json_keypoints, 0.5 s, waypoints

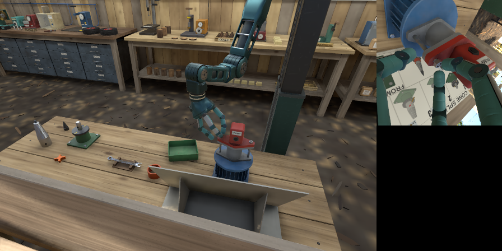R 146 422 214, -66 19 -72, -70 19 69, 32, tips 0 -47 153, 11 6 152, -12 7 153. Base. Camera 50 1076 692, 27 -78 -56, -95 -32 -1
{"arm": {"points": [226.1, 398.9, 301.1, 164.6, 416.5, 196.3, 128.2, 426.6, 232.5], "thumb": [0.0, -46.7, 152.7], "index": [11.2, 6.5, 152.1], "middle": [-11.9, 6.9, 152.6]}, "base": [0.0, 0.0, 0.000]}

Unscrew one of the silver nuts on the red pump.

{"arm": {"points": [200.3, 356.4, 290.9, 155.9, 403.5, 186.5, 130.2, 430.8, 222.7], "thumb": [0.0, -46.6, 152.7], "index": [12.0, 6.8, 152.4], "middle": [-11.5, 7.2, 152.6]}, "base": [0.2, 0.0, 0.000]}
